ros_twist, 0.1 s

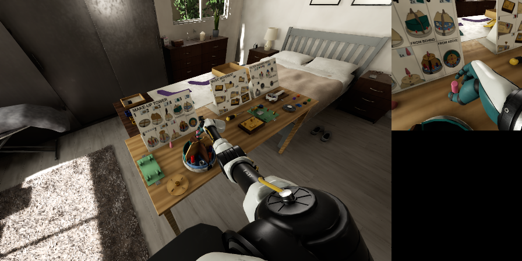R 625 -487 65, 37 44 -82, 76 -65 0, 26, tips 15 19 124, 16 75 126, 6 44 74, -10 41 66, -21 39 60. Base. Head -34 43. Camera 39 -92 743, 61 -39 -69, -56 -83 -3

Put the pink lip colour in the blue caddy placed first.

twist: {linear: {x: 0.000, y: 0.000, z: 0.000}, angular: {x: 0.00, y: 0.00, z: 0.00}}
gripper: {position: 0.025}
thumb: {thumb_x: 0.000, thumb_y: 0.031, thumb_z: 0.000}
index: {index_x: 0.000, index_y: -0.030, index_z: 0.000}
middle: {middle_x: 0.000, middle_y: 0.000, middle_z: 0.000}
ring: {ring_x: 0.000, ring_y: 0.000, ring_z: 0.000}
little: {little_x: 0.000, little_y: 0.000, little_z: 0.000}
cmd_vel: {linear: {x: 0.000, y: 0.000}, angular: {z: 0.00}}
head: {pan: 0.00, tilt: 0.00}
